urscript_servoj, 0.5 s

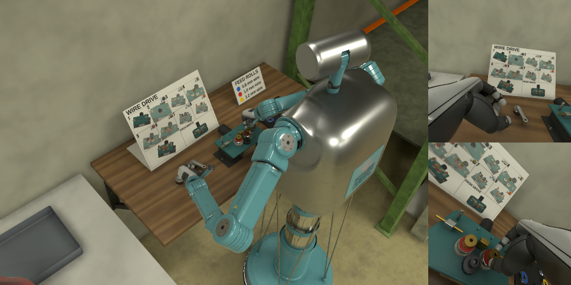R joints 41 18 -75 107 5 -96 84, 400 -42 117, -1 0 -100, 98 -19 -1, 9, tips 14 29 124, 16 63 125, 7 44 63. L joints -40 59 7 118 58 -13 52, 350 315 158, 26 -70 -67, -94 -35 0, 22, tips 15 -29 125, 24 -66 126, 6 -65 126. Torso joints 468. Base. Camera -483 970 1461, 50 -46 -73, -67 -74 0
servoj([0.7085, 0.3114, -1.3104, 1.8662, 0.0956, -1.6840, 1.4711]) # right
rq_move(230) # right
set_thumb([0.014, 0.029, 0.124]) # right
set_index([0.016, 0.063, 0.125]) # right
set_middle([0.007, 0.044, 0.063]) # right
servoj([-0.6919, 1.0292, 0.1192, 2.0679, 1.0126, -0.2324, 0.9042]) # left
rq_move(197) # left
set_thumb([0.015, -0.029, 0.125]) # left
set_index([0.024, -0.066, 0.126]) # left
set_middle([0.006, -0.065, 0.126]) # left
set_torso([0.468])
set_base([0.000, 0.000, 0.0000])

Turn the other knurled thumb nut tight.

servoj([0.6616, 0.1689, -1.2506, 1.7509, -0.0058, -1.9049, 1.6680]) # right
rq_move(255) # right
set_thumb([0.018, 0.043, 0.120]) # right
set_index([0.017, 0.052, 0.122]) # right
set_middle([0.007, 0.045, 0.063]) # right
servoj([-0.6919, 1.0335, 0.1169, 2.0649, 1.0169, -0.2277, 0.9034]) # left
rq_move(196) # left
set_thumb([0.015, -0.029, 0.124]) # left
set_base([0.000, 0.000, -0.0002])
